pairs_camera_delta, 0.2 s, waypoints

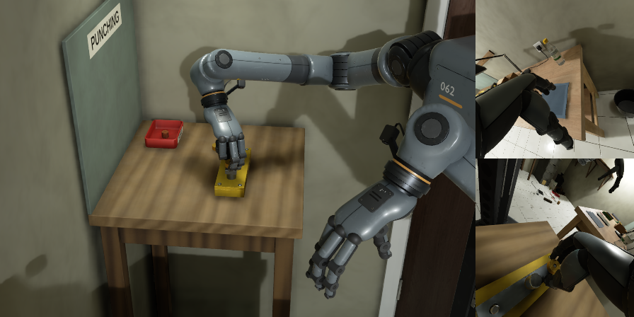R -16 3 1486, 0 86 50, 40 46 -79, 34, tips 17 21 124, 26 72 125, 6 72 125, -13 40 67. L 164 151 874, 0 87 50, 90 -22 38, 96, tips 17 13 122, 29 -106 123, 6 -107 125, -18 -107 121. Base. Camera 822, 0 -87 -50

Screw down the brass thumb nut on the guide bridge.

R: position x=-1 y=+1 z=+2 rotation rx=+0.0 ry=-17.4 rz=-10.1 grip=-1 thumb thumb_x=+0 thumb_y=+0 thumb_z=+0 index index_x=+0 index_y=+0 index_z=+0 middle middle_x=+0 middle_y=+0 middle_z=+0 ring ring_x=+0 ring_y=+0 ring_z=-1 | L: position x=+0 y=+0 z=-1 | base forward=+0 left=+0 turn_left=+0.0
